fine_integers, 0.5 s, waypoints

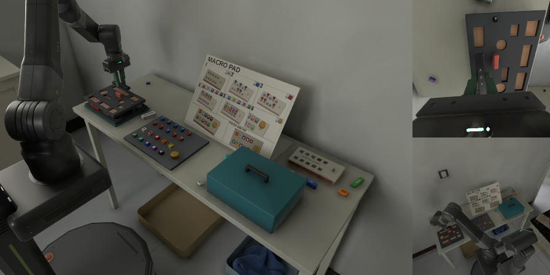R 513 300 104, 0 0 -100, -100 -7 0, 19. Base. Camera -122 -829 759, 57 54 -62, 68 -73 -1
51263,30018,10373,22958,-21401,34,1893,0,0,0

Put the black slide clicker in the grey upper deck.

51461,31870,9086,22447,-21908,45,41,31,98,2
